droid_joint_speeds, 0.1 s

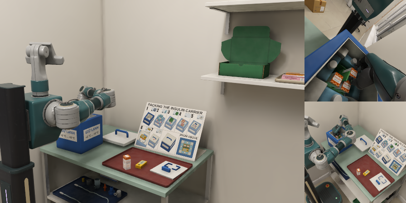R joints 92 -9 -94 61 131 -97 -116, 421 198 145, -2 12 -99, -100 -8 1, 15, tips 15 26 124, 15 67 125, 7 45 64, -10 43 57, -22 42 52. Torso joints 624. Base. Camera -716 -1089 677, 83 52 -22, 54 -84 2

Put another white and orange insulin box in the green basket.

[0.00, 0.00, 0.00, 0.00, 0.00, 0.00, 0.00, 0.85, 0.001, -0.023, 0.002, 0.001, 0.029, 0.000, 0.000, 0.000, 0.000, 0.000, 0.000, 0.000, 0.000, 0.000, 0.000, 0.000, 0.000, 0.000, 0.00]
